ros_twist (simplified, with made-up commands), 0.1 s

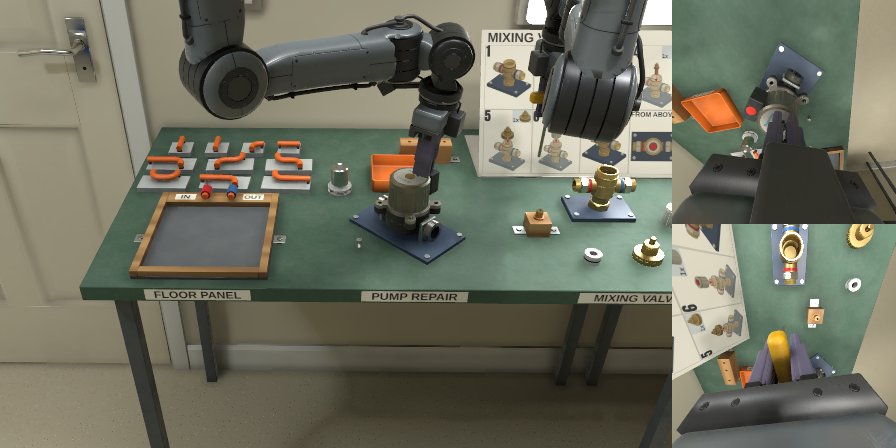R 321 -281 198, 0 0 -100, -99 -17 0, 21. L 221 -53 145, 5 11 -99, -90 44 0, 9. Base. Camera -767 89 701, 83 1 -56, 1 -100 0

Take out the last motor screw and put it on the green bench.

right_twist: {linear: {x: 0.000, y: 0.000, z: 0.000}, angular: {x: 0.00, y: 0.00, z: 0.00}}
right_gripper: {position: 0.015}
left_twist: {linear: {x: -0.080, y: 0.228, z: 0.004}, angular: {x: 0.00, y: 0.00, z: 0.00}}
left_gripper: {position: 0.000}
cmd_vel: {linear: {x: 0.000, y: 0.000}, angular: {z: 0.00}}
